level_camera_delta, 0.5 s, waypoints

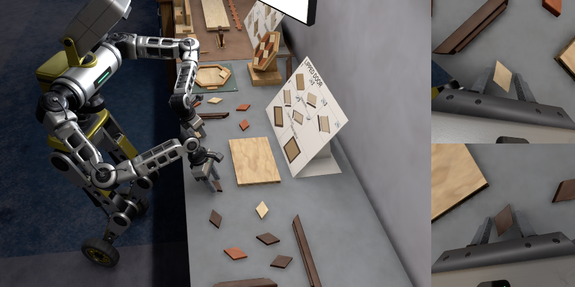R 0 1033 888, 41 91 -9, -21 0 -98, 51. L -66 1033 1173, 32 91 25, 62 0 -79, 51. Base. Camera 1897, 0 69 73, 100 0 0

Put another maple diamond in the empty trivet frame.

R500500500500500500480 L500500500500500500481
